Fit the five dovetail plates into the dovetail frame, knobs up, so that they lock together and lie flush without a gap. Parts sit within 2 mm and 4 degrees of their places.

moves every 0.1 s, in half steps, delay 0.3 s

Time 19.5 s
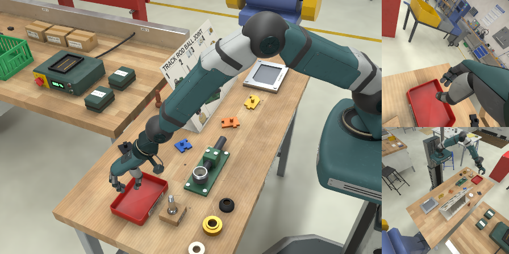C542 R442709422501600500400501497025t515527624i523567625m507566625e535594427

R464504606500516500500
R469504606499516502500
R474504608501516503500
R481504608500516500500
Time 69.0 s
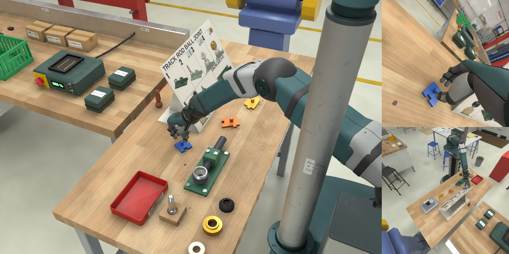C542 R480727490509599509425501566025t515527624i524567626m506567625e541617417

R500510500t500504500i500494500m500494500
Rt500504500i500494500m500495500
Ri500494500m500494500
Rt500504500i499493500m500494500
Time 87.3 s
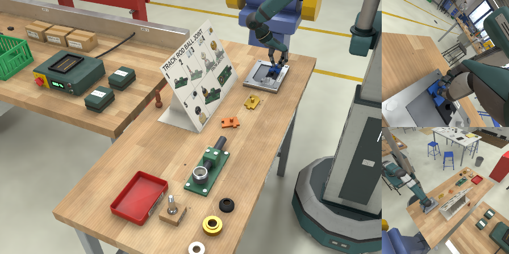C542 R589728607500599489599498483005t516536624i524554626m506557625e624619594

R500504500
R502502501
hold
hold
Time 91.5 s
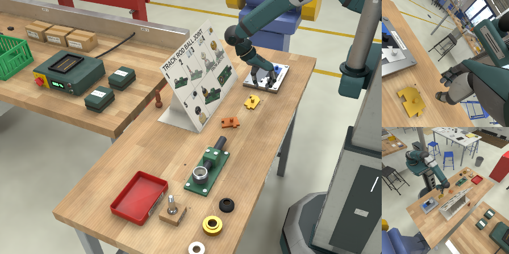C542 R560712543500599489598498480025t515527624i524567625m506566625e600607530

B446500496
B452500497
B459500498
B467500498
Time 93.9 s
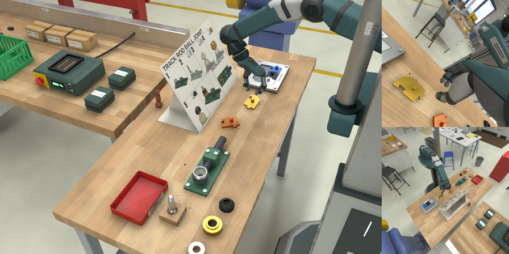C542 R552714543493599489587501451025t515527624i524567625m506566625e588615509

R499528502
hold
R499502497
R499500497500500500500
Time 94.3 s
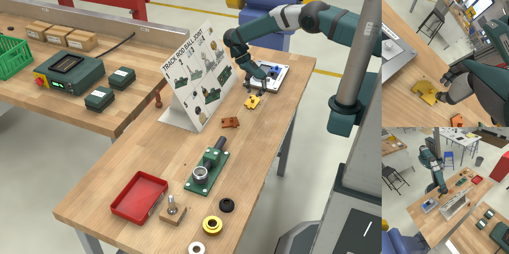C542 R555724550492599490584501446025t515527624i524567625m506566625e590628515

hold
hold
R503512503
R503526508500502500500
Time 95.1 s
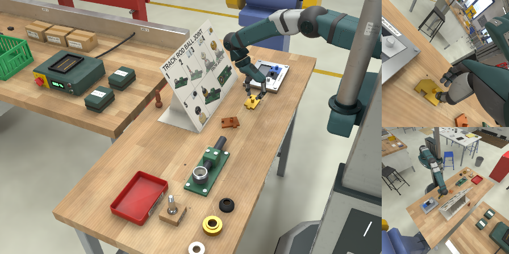C542 R555728551492599490584501446025t515527624i524567625m506566625e590632516

R500510500t500505500i500495500m500495500
Rt500504500i500495500m500495500
Rt500499500i500495500m500495500
Ri500494500m500495500
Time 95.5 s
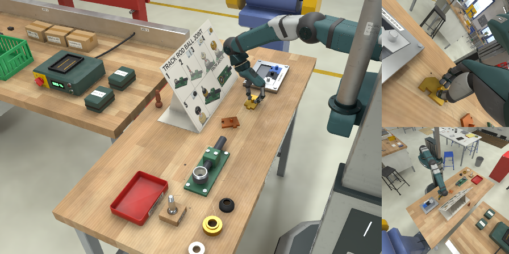C542 R555733551492599490584501446015t515532624i524562625m506561625e590637516

Ri500495500m500495500
Ri500494500m500500499
Rt500506499i500498499m500498499
Rt501512497i499497498m500496498
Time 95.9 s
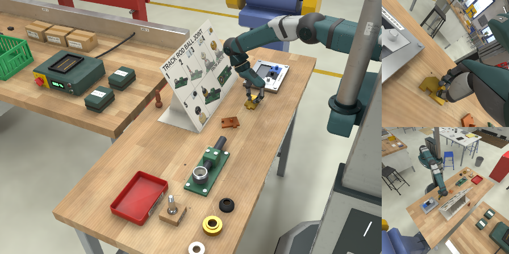C542 R555733551492599490584501446009t515532625i524556626m506556626e590637516

Rt501513496i498496497m500494497
Rt501511497
Rt501511497i499495498m500493497
hold
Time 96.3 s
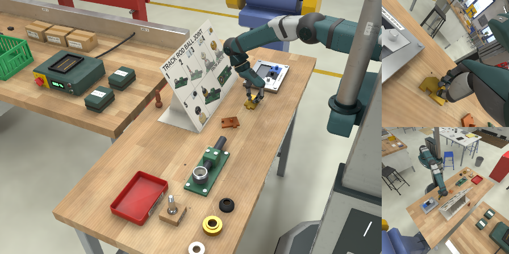C542 R555733551492599490584501446006t515533624i524553625m506555625e590637516

R500494500
R500490500
R500480500t500512496
R500472500t500513496i498495498m499492496
R500478500t500515495i498494498m499491496
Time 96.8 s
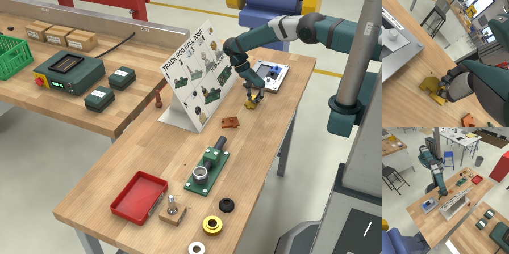C542 R555733551492599490584501446006t516534624i524553625m507555626e590637516

R503488499t500516495
hold
Rm499491495
R500492500t500514495m499492495
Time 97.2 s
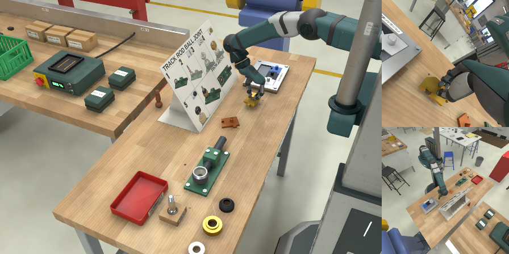C542 R555729551492599490584501446005t516534624i523553625m507555626e590634516

R500466500
R500436500t500512496i499495498m499493496
R501420498m499493497
R501424498t500511497
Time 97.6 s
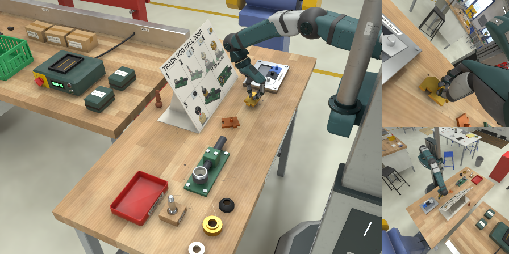C542 R555728551492599490584501446005t516534624i523553625m507555625e590633516

R500452500i499496499
R500480500
Rt499511497
hold
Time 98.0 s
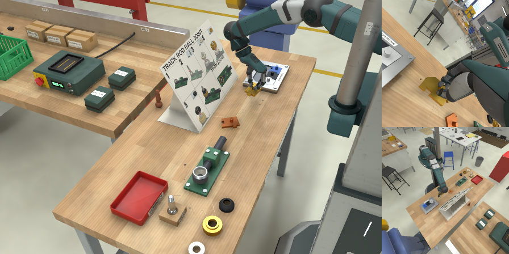C542 R555714551492599491584502446005t516534624i524553625m506555625e591621515

R501496498499498502500
R500480496499490508500
R498466495496482516500i499497498
R495470491496474522500
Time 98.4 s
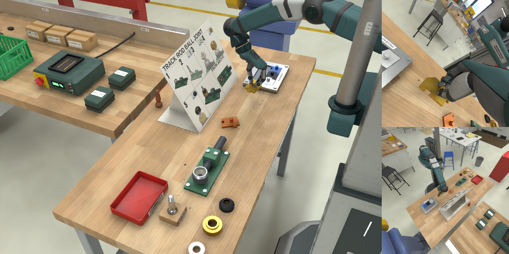C542 R555712551492599490584501446005t515534625i524553626m506555625e592620515

R493486491497470525500
R493496491497468525500
R492498493497466525500
R493496491497466525500
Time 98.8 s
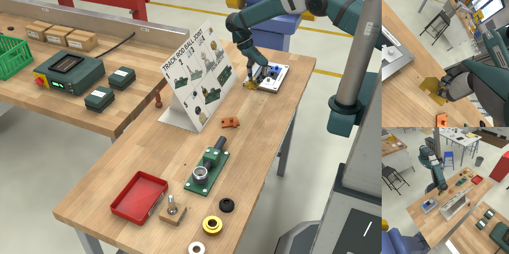C542 R554707550484598487589509456005t515534625i524554625m506555626e593611513

R493498491499466523500
R493498491499466523500
R492498493500464522500
R493498491500464522500
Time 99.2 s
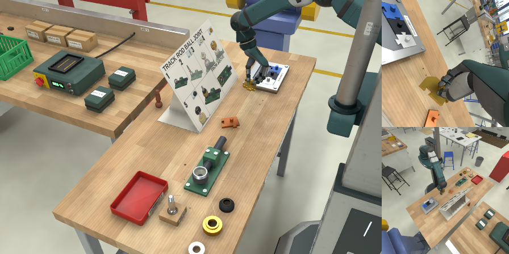C542 R551707548471593479594525478005t516534625i524554625m506555626e595603511

R493498491501464520500
R491498490503464520500
R490498492503464519500
R490498492503464519500
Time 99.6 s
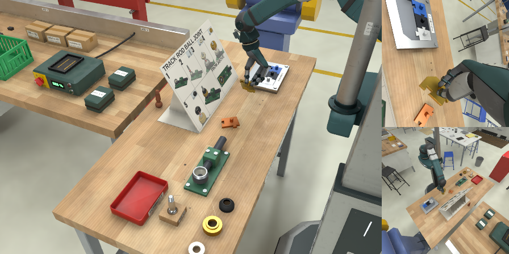C542 R549707546463588470592540503005t516534625i524554625m506555626e597598509

R492498493504462517500t499510497m500492496
R493498491506462517500
R491496490506462517500
R491498490507462516500
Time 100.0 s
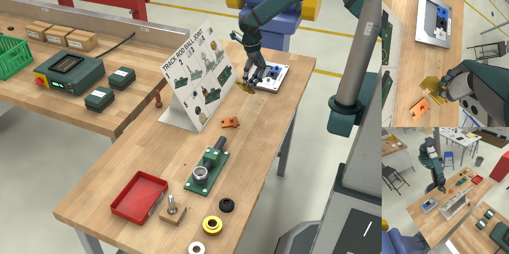C542 R547707543460583461581552527005t516535625i524554625m506555626e598593507

R490498492507462514500
R490498492507462514500
R491496490509462514500
R491496490510462513500
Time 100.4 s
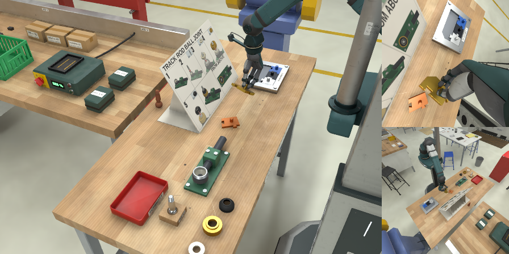C542 R545707541463580453563559551005t516534625i524554625m507556626e599590505

R491496490510462513500
R489498489511462511500
R489498489511462511500
R490496487513462510500
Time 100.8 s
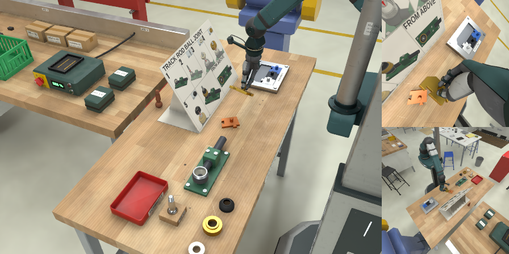C542 R543707539469580448540560569005t516534625i524554625m507556626e600587503

R490496487513462510500
R490496487513464510500
R488498487514464508500
R488498487516462509500
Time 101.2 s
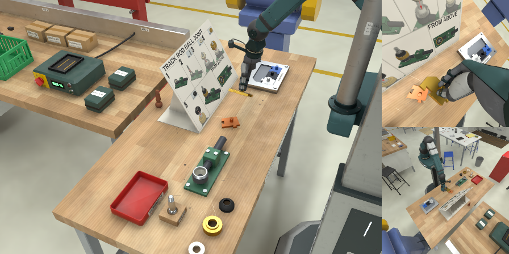C542 R540707537478582448514556582005t516534625i524554625m507556626e600585501

R488496487516462509500
R491496486517462507500
R491496486517464507500
R491496486517464507500
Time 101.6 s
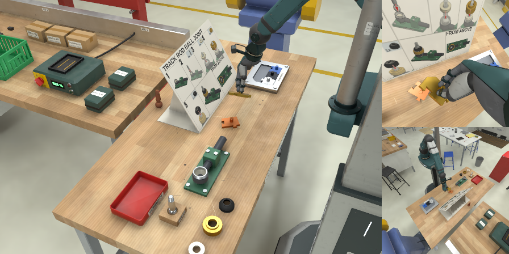C542 R538707534487587452487547587005t516534625i524554625m507556626e600584498

R489496485517464505500
R490496483519464506500
R490496483519464506500
R490496483519464506500
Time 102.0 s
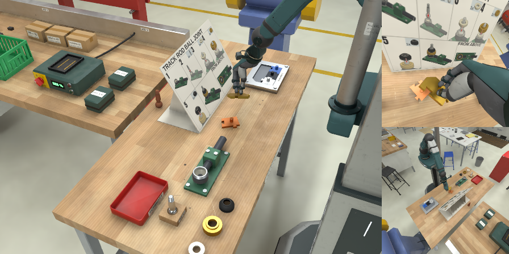C542 R537707532495592461461534585006t516534625i524554625m507556626e600582496

R490498483520464504500
R492498482520464504500
R492496482522466504500
R492496482522466504500
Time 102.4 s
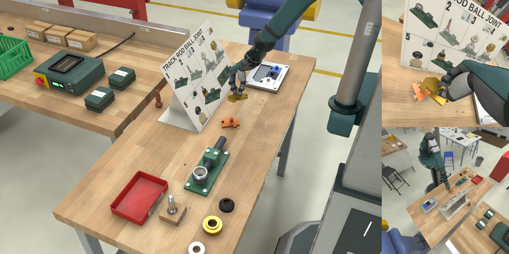C542 R535707530500597474438521576006t516534625i524554625m507556626e600581494

R490496481522466504500t498511496i500497499
R492498482525466503500
R493498484523470503500
R496498488514480501500
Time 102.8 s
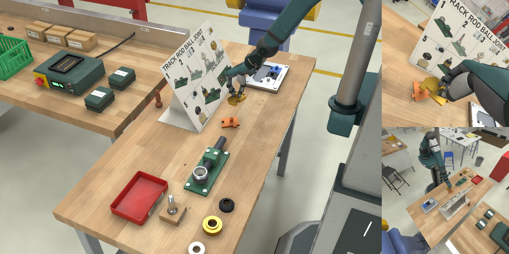C542 R533707527503600490420508560006t516534625i524554625m507556626e600580491

hold
hold
hold
B503500500
